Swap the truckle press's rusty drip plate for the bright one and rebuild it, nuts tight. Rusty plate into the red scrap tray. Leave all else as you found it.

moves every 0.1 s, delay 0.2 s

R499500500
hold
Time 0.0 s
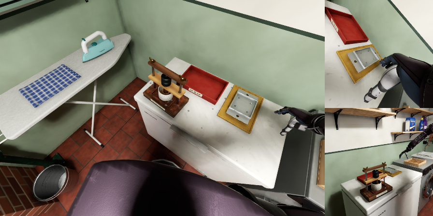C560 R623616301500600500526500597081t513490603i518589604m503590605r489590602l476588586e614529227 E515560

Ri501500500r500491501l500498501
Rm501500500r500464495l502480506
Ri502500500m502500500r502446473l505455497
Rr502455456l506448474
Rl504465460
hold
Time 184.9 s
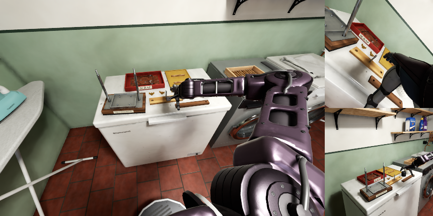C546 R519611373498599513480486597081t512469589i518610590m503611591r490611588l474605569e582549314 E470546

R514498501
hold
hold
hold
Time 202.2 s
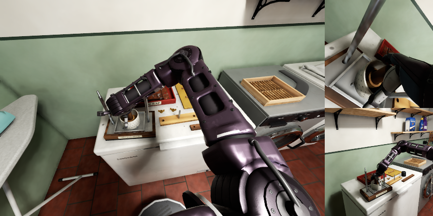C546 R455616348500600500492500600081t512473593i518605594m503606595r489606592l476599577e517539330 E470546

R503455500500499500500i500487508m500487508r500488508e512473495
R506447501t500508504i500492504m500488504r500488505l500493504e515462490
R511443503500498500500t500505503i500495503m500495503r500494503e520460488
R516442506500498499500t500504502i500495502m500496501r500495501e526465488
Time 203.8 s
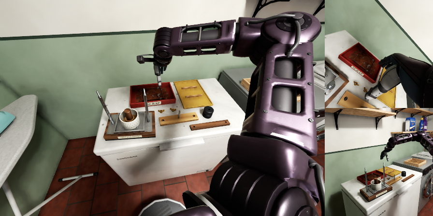C546 R496576369500600500484500599080t512493604i518586605m503586605r490586602l476586587e563523320 E470546

R537546493e534540486
R536545491500499500500e531536483
R535545489500498500500e529532480
R535544488e528527478
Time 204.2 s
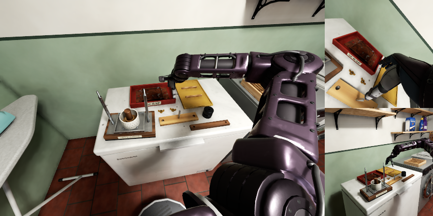C546 R512594368501600500482500598080t512493604i518586605m503586605r490586602l476586587e577539316 E470546

R530538488
R523529490
R514518493500499500500
hold
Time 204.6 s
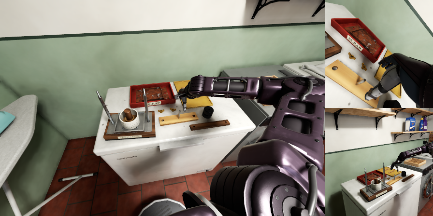C546 R526611364501600500481500598080t512493604i518586605m503586605r490586602l476586587e588550308 E470546

R501502499
hold
hold
hold
hold
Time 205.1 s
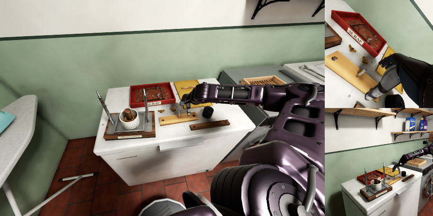C546 R530616363500600500480500598080t512493604i518586605m503586605r490586602l476586587e590552306 E470546

hold
R498499501
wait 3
R499510499500501500500
R498521500
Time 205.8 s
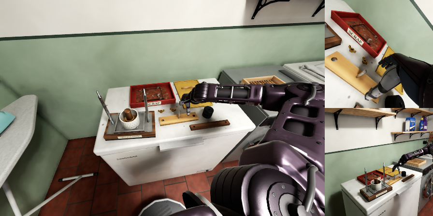C546 R530616363501600500480500598080t512493604i518586605m503586605r490586602l476586587e590552306 E470546

R498530501
R499533501
R500534500
R499532499
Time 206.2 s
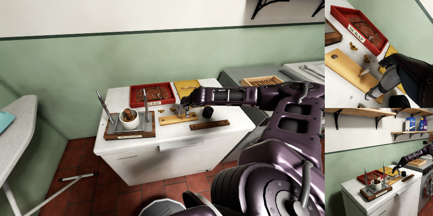C546 R529623364500600500481500598080t512493604i518586605m503586605r490586602l476586587e588553308 E470546

R499525499
R499517499
R499508499
hold
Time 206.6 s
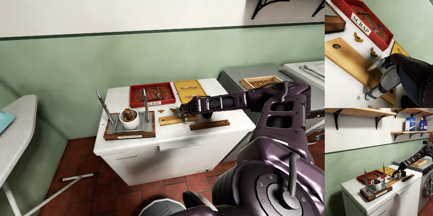C546 R529636364500600500481500598080t512493604i518586605m503586605r490586602l476586587e584555312 E470546

hold
Rt500507501i500494500m500494500r500494500l500497502
Rt500514500i500488500m500488500r500488500l500492504
Rt500513500i500488500m500488500r500488500l500491504
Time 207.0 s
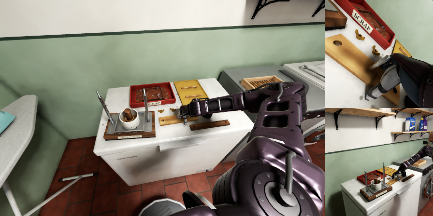C546 R529638364500600500481500598080t512493604i518586605m503586605r490586602l476586587e583556313 E470546

Rt500510500i500489500m500488500r500488500l500489503
Rt500512500i500488500m500488500r500488500l500489501
Rt500501500i500488500m500491500r500488500l500487500
Rt500513500i500498500m500500499r500499500l500497500
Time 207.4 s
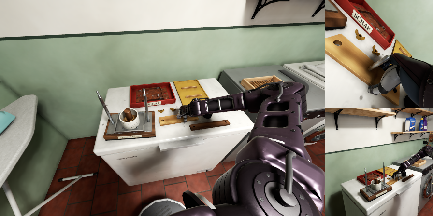C546 R529638364500600500481500598054t513506604i518572606m503572605r490572602l477574592e583556313 E470546

Rt501526497i500496500m500500499r500499500
R500498499t502536493i500493499m500499499
R500494499t501532494i499488499m500495499
R499489499t501528494i499485498m500491499
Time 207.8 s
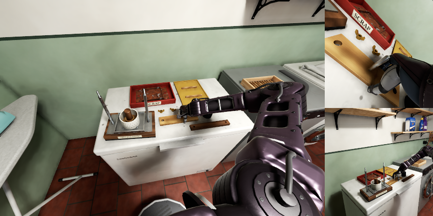C546 R529638364500600500481500598051t513507605i518571606m503572605r489571602l477568592e583556313 E470546

R499484499i500483498r501496499e507499493
R499483499t500526494e507500493
R499488499t500527494
hold
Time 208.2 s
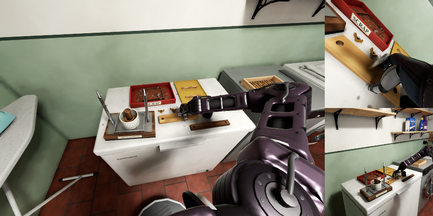C546 R529633363500600500481500598050t514509605i517572605m503572605r489572602l477569592e584555311 E470546

R499498500
hold
hold
hold
R500487502
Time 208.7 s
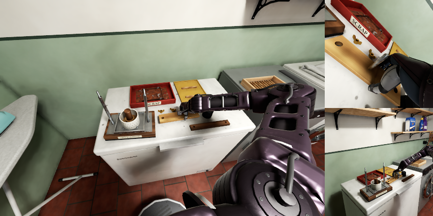C546 R529632364501600500481500598050t513509605i518572605m503572605r490572602l477569592e586556310 E470546

R501474505500501501500
R501458508
R500448510
R497442511500501500500t499528494i499485498r500496500
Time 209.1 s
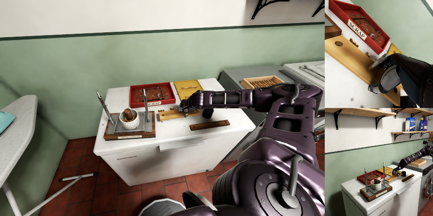C546 R530625365500600500482500598050t513509605i518572605m503572605r490572602l477569592e587555309 E470546

R494442511
R489442511500501500500
R484443511
R477444510500501501500
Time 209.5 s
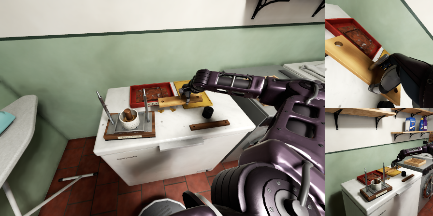C546 R529603370500600500482500598050t512509605i517572605m503572605r490572602l477569592e588551307 E470546

R472447509e478478518
R466451507
R461454504500501500500e470472519
R456459501e466467517
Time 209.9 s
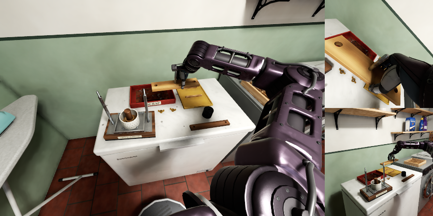C546 R519581374499600500484500599050t512509605i517572605m503572605r489572602l477569592e582545313 E470546

R453463499500501501500e462460513
R450467495501502501500e460457508
R447472491e456456504
R446479486e456462502
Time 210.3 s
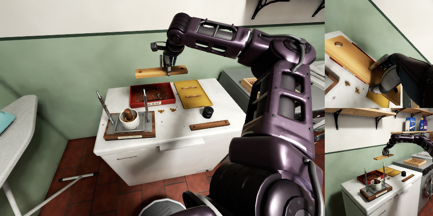C546 R502565374498600499485501599050t512509604i517572605m503572605r489572602l477569592e569531320 E470546

R446486481500501501500e456468499
R449495474e459474497
R452502467500501501500e463481497
R460511460500501501500e471489499
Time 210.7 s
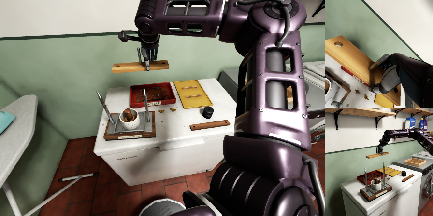C546 R480558369498600500487500599050t512509604i517572605m503572605r489572602l477569592e551516321 E470546

R469517458500501501500e477493499
R479517464500501501500e482492496
R487514473e486490494
R494507485e493492495
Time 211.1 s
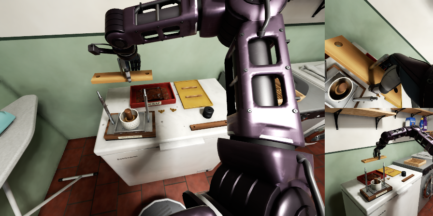C546 R466563354497600500488500599050t512509604i517572605m503572605r489572602l477569592e538510320 E470546

hold
R500499498
hold
hold
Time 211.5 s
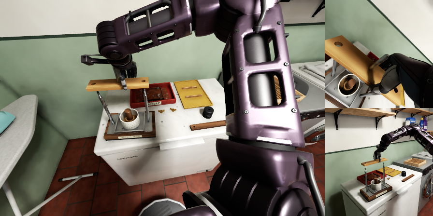C546 R464566349496600500489500599050t512509604i517572605m503572605r489572602l477569592e534507318 E470546

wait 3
R500499498
R500499497
hold
R499499498
hold
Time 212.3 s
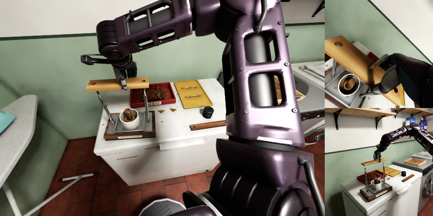C546 R464566349496600500489500599050t512509604i517572605m503572605r489572602l477569592e534507318 E470546

hold
R499506499500502500500
R498512499500503500500
R498515499
R498514499
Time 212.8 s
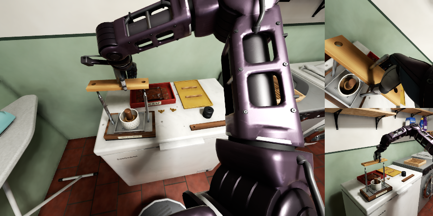C546 R463568349496600500490500600050t512509604i517572605m503572605r489572602l477569592e534507318 E470546

R500514499t502527495i500485499m501491499r500495500
R500515499
R500515499
R500515498
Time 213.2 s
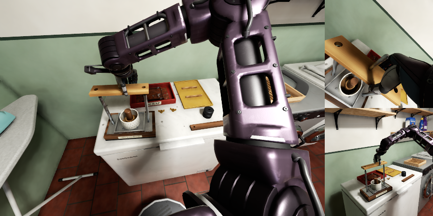C546 R463574349496600500491500600050t512509605i517572605m503572605r489572602l477569592e532509320 E470546

R500512498
R499509499
hold
hold
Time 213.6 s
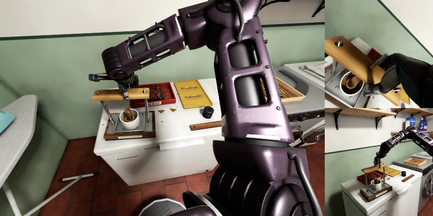C546 R463580349496600500491500600050t513509605i517572605m503572605r489572602l477569592e531512321 E470546

R499499498t500528494
hold
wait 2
R499508499e497502501
R499518499e495506503
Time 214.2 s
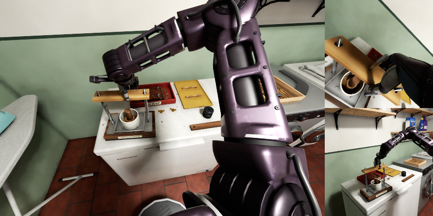C546 R463581349496600500491500600050t512509605i517572605m503572605r489572602l477569592e531513322 E470546

R499525499e494510505
R499527498e494513507
R500528498e493514507
R499529498
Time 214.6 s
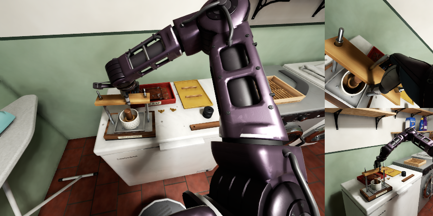C546 R463588349496600500491500600050t511509605i517572605m503572605r489572602l477569592e529515323 E470546

R499526499e497521509
R500522499e500523509
R500517499e501518507
R499511498
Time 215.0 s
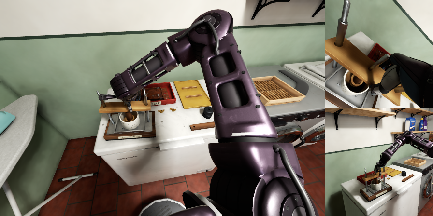C546 R463600349496600500491500600050t512509605i517572605m503572605r489572602l477569592e527524327 E470546

R499504498t502528494
hold
hold
hold
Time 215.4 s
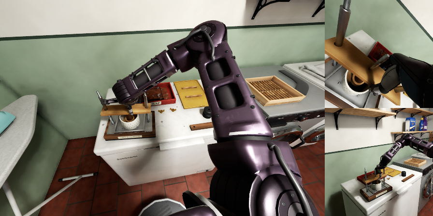C546 R463603349496600500491500600050t512509605i517572605m503572605r489572602l477569592e526526328 E470546

Rt501514499i500493500m500496500r500498500
Rt499500500i500500501m500499500r500499500
Rt500498500i500502500m500502500r500502500l500502500
Rt500496500i500504500m500504500r500504500l500504500
Rt501489499i500510499m500511499r500509500l500509499
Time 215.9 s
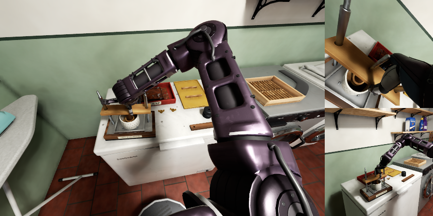C546 R463603349496600500491500600053t512507605i517573606m503573606r489573602l477569592e526526328 E470546

R500500499t501486499i500511500m500513500r500511500l500511497
Rt501490500i500507500m500507500r500507500
Rt500497500l500506497
hold
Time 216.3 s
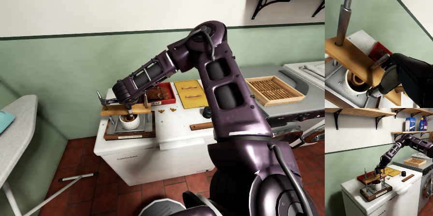C546 R463603349496600500491500600076t512496604i517584606m503584605r489582602l477579590e526526328 E470546

hold
R499494499
R500484499
R500471499500501500500t500499501i500501500m500501500r500502500l499504498
R500460499500502500500
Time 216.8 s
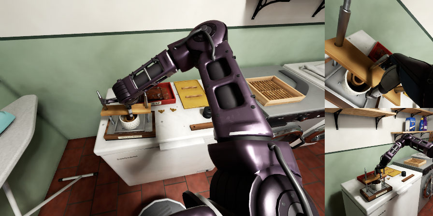C546 R463602349496600500491500600076t512495604i517584606m503584606r489584602l477581589e526526328 E470546

R501452500500502500500e510475489
R503446502500503499500e511473487
R506444505500503499500e512473485
R509444508500503499500e512470482
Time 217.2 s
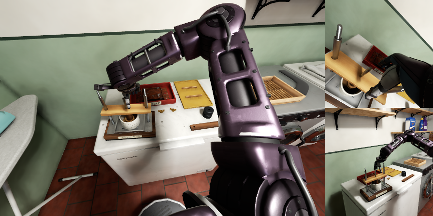C546 R463586349496600500494500600078t512494604i518585606m503585606r489585602l477582589e530519325 E470546

R513445512500503500500e514472482
R516447514500503500500e515479485
R521450518500504499500e515481484
R526454521500504499500e515485486
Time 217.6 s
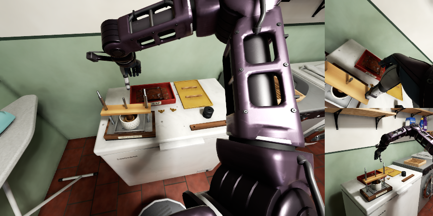C546 R469561355497600499499500600078t512494605i518585606m503585606r489585602l477582589e537506317 E470546

R531458524500504499500e518491490
R535464526501503500500e521498495
R540471527501503500500e522502497
R543477527500504499500
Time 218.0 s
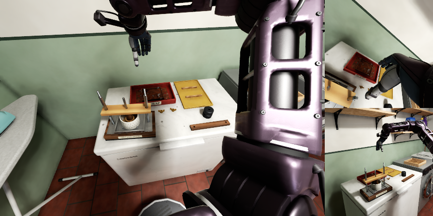C546 R479546363497600499503501600078t512494605i518585606m503585606r489585602l477582589e542502313 E470546

R547484526500504499500
R549491524501504499500
R552498521501503499500e529511498
R553504518500503499500e529512497
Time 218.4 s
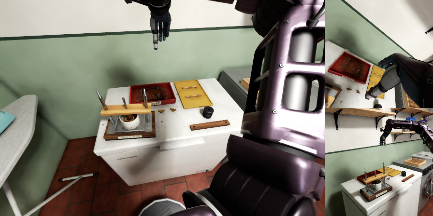C546 R497537374498600499508501600078t512494605i518585606m503585606r489585602l477582589e550503313 E470546

R553512513500504499500e532516496
R551519509500504499500e535524497
R549526505501504499500
R546532502500504499500
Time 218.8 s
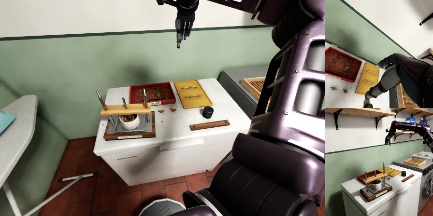C546 R518540381498600500513501599078t512494605i518585606m503585606r489585602l477582589e562509312 E470546

R542537498500504499500
R538541494500503500500
R534544492500503500500e531541492
R531547491500504499500e528547492
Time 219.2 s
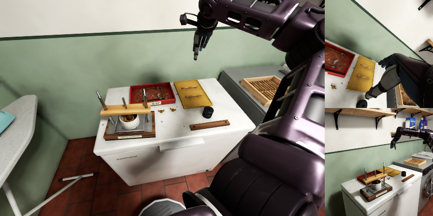C546 R536554382499600500518500598078t512494605i518585606m503585606r489585602l477582589e576520310 E470546

R529548490500504499500e524548491
R527549490500504499500e522544487
R525551489500504500500e519539485
R522551488500504500500
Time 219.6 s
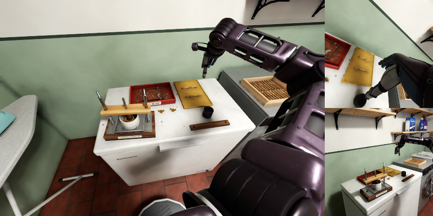C546 R549573379499600500523500597078t512494605i518585606m503585606r489585602l477582589e588538306 E470546

R521552488500504499500
R520552488500504499500e512519484
R519552488500504499500
R518551488500504500500
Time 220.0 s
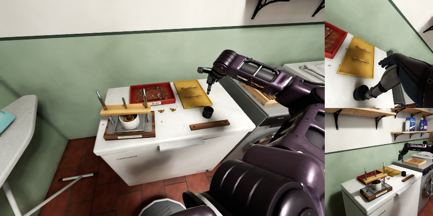C546 R558593375500600500528500596078t512494605i518585606m503585606r489585602l477582589e594552300 E470546

R515545489500503500500
R511534492500502500500e504501496
R506521495e502497499
R502509497500501500500
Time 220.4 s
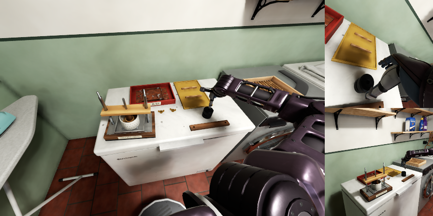C546 R565614371500600500533500594078t512494605i518585606m503585606r489585602l477582589e598558295 E470546

hold
hold
hold
hold
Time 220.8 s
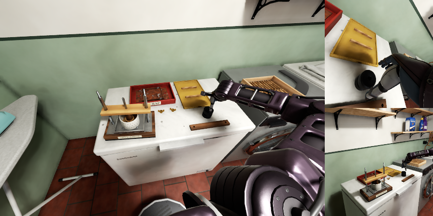C546 R567617370500600500534500594078t512494605i518585606m503585606r489585602l477582589e598556294 E470546

hold
R499500500
R499500501
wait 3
R498509500
R498519500
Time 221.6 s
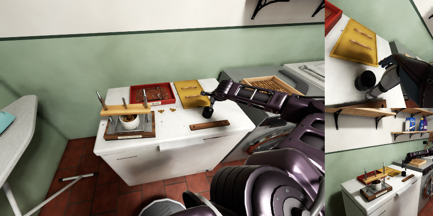C546 R567617370500600500534500594078t512494605i518585606m503585606r489585602l477582589e598556294 E470546

R498525500
R499526500
R499522500
R499516499
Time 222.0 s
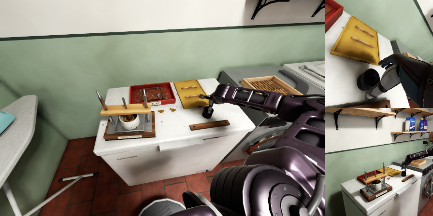C546 R566623370500600500534500594078t512494605i518585606m503585606r489585602l477582589e597556296 E470546

hold
R499502499
hold
Rt500512500i500491500m500489500r501488500l500490503
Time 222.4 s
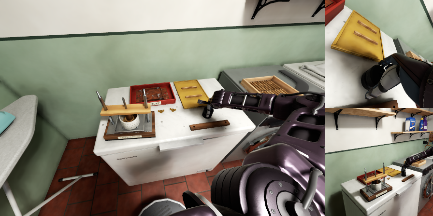C546 R566630370500600500534500594078t512494605i518585606m503585606r489585602l477582589e595555299 E470546

Rl500488503
Ri500491499m500489500r500489500l500488502
Rt500509499i500492499m500488499r500489500l500492500
Rt500510500i500490500m500489500r500490500
Rt500505500i500490500m500495500r500495500l499500499
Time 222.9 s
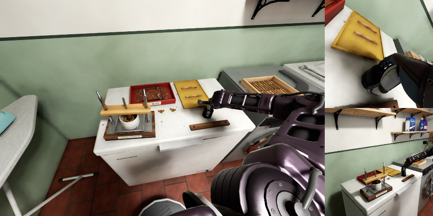C546 R566630370500600500534500594057t512506605i517575606m503574606r490574602l477570593e595555299 E470546

Rt501516498i500493500m500497499r500499500
Rt503534492i500486498m500492498
Rt505547483i499478496m501488497l500501500
Rt504544484m501487497
